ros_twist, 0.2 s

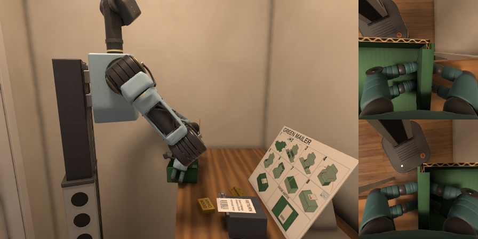R 284 5 782, -25 11 -96, 42 91 0, 4, tips 19 -6 106, 19 15 105, -19 19 109, -19 -6 105. L 376 201 782, -23 15 -96, 40 92 5, 6, tips 19 15 108, 19 -7 107, -19 -12 106, -19 14 108. Base. Camera 19 -887 1260, 30 94 -19, 95 -31 -1

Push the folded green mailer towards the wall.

right_twist: {linear: {x: 0.000, y: 0.000, z: -0.015}, angular: {x: 0.00, y: 0.00, z: 0.00}}
right_gripper: {position: 0.003}
right_thumb: {thumb_x: 0.000, thumb_y: 0.000, thumb_z: 0.000}
right_index: {index_x: 0.000, index_y: 0.010, index_z: 0.006}
right_middle: {middle_x: 0.000, middle_y: -0.005, middle_z: -0.007}
right_ring: {ring_x: 0.000, ring_y: -0.004, ring_z: 0.005}
left_twist: {linear: {x: 0.000, y: 0.000, z: 0.000}, angular: {x: 0.00, y: 0.00, z: 0.00}}
left_gripper: {position: 0.002}
left_thumb: {thumb_x: 0.000, thumb_y: 0.000, thumb_z: 0.000}
left_index: {index_x: 0.000, index_y: 0.000, index_z: 0.000}
left_middle: {middle_x: 0.000, middle_y: 0.000, middle_z: 0.000}
left_ring: {ring_x: 0.000, ring_y: -0.005, ring_z: -0.003}
cmd_vel: {linear: {x: 0.000, y: 0.000}, angular: {z: 0.00}}
